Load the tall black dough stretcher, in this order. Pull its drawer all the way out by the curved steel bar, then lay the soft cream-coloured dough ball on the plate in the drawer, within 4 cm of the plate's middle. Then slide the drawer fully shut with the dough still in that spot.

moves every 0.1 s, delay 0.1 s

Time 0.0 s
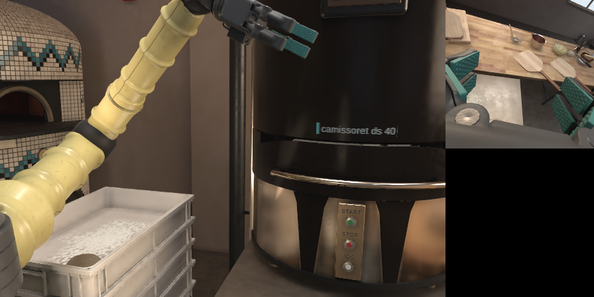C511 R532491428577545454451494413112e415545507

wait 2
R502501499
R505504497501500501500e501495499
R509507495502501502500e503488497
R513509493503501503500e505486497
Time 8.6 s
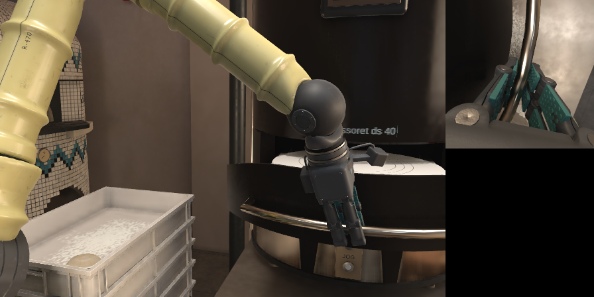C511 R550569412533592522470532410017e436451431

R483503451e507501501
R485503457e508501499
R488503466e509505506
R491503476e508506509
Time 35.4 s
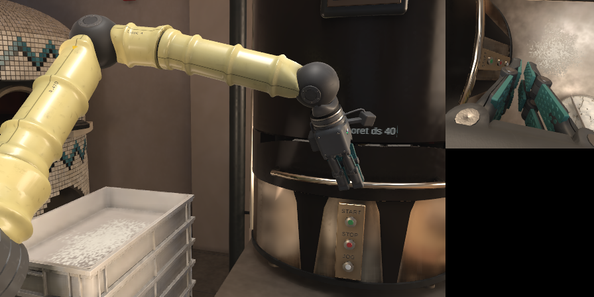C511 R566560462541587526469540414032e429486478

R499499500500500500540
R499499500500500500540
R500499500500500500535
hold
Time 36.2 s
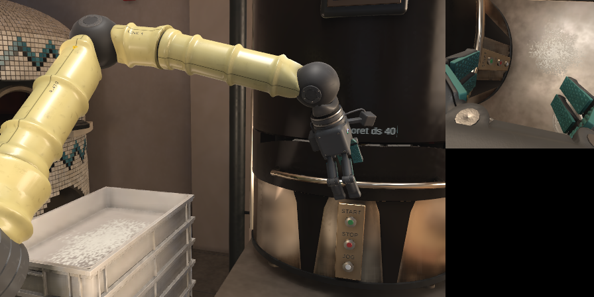C511 R566560462541587526469540414112e429486478

hold
hold
hold
hold
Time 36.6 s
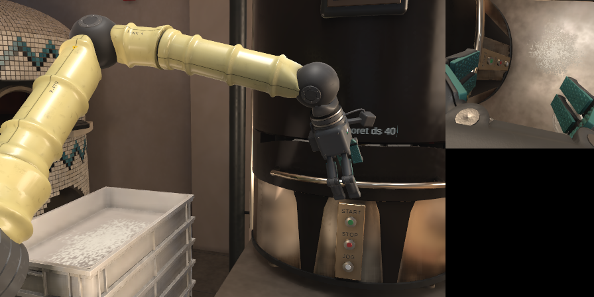C511 R566560462541587526469540414112e429486478

hold
hold
hold
hold
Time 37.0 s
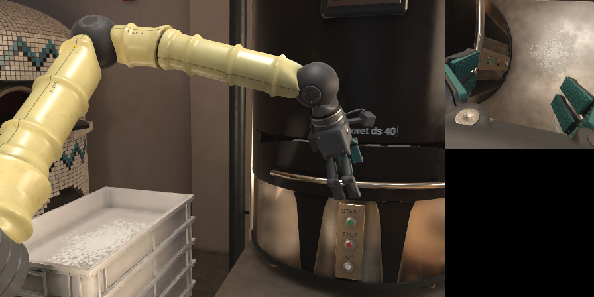C511 R566560462541587526469540414112e429486478

done
